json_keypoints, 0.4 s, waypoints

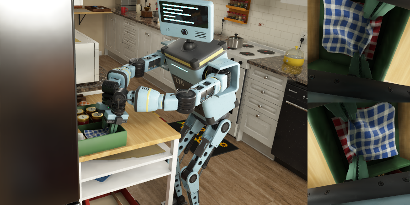R 658 67 49, 19 11 -98, 98 -1 19, 3. L 662 164 51, 17 -11 -98, -98 2 -17, 3. Base. Camera 1272 1507 848, -49 -78 -39, -86 51 6
{"right": {"points": [636.2, 54.1, 166.6, 647.4, 66.9, 47.2, 669.5, 66.7, 51.4]}, "left": {"points": [641.5, 177.4, 168.8, 650.5, 164.3, 49.3, 673.4, 163.7, 53.3]}, "base": [0.0, 0.0, 0.000]}

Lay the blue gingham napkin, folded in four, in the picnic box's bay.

{"right": {"points": [636.6, 53.4, 166.7, 638.5, 66.2, 45.6, 679.3, 65.8, 53.3]}, "left": {"points": [641.4, 177.8, 168.0, 641.0, 165.1, 46.8, 682.6, 164.0, 54.2]}, "base": [0.0, 0.1, 0.000]}
